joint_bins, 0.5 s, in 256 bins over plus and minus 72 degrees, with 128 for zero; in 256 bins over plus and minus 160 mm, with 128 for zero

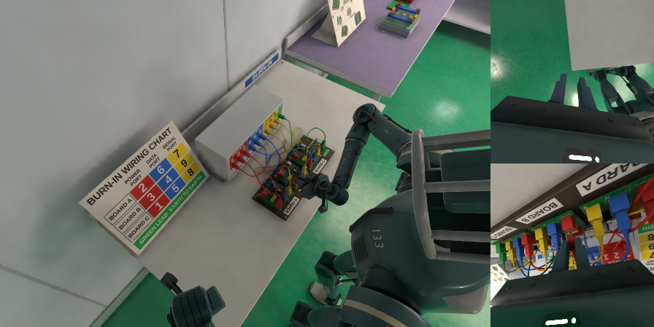R joints 68 45 -120 131 1 -100 -55, 387 -222 78, 74 -29 -60, 37 93 0, 13. L joints 77 81 -60 115 95 -102 12, 381 380 292, 8 -3 -100, -38 -92 0, 22. Torso joints 461. Base. Camera 251 398 1055, 30 -48 -82, -84 -54 1

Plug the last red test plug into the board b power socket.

126 127 128 125 127 131 129 0 128 128 128 128 128 128 128 51 128 128 128 128
